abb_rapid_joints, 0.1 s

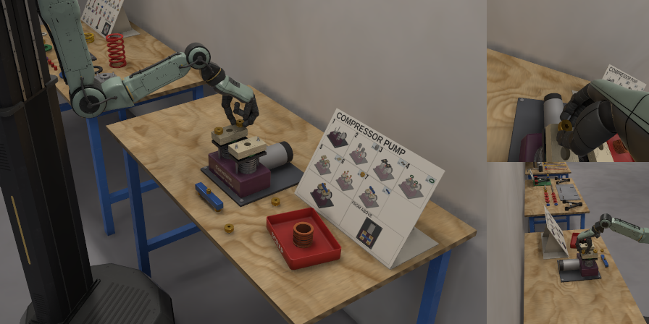R joints -36 -1 111 -11 -75 17, 483 276 191, 0 0 -100, 95 32 0, 18, tips 21 38 148, 31 75 150, 8 75 150, -13 51 68. Torso joints 829. Base. Camera 1028 -1315 1103, -27 80 -54, 95 31 -1
MoveAbsJ [-36.4,-0.8,111.5,-10.8,-75.3,17.4], vmax, fine, tool0;
g_MoveTo 18.3;
Set_thumb [20.9,37.7,148.1];
Set_index [30.9,75.0,149.7];
Set_middle [7.7,75.4,149.6];
Set_ring [-13.4,50.5,68.1];
Set_torso [828.9];
Set_base [0.0,0.0,0.0];

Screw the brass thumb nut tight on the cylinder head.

MoveAbsJ [-41.4,0.9,109.8,-22.6,-81.1,36.2], vmax, fine, tool0;
g_MoveTo 3.6;
Set_thumb [20.5,53.7,143.1];
Set_index [29.1,66.2,146.8];
Set_middle [7.3,66.8,146.5];
Set_ring [-13.4,50.9,67.7];
Set_base [0.2,-0.1,0.0];
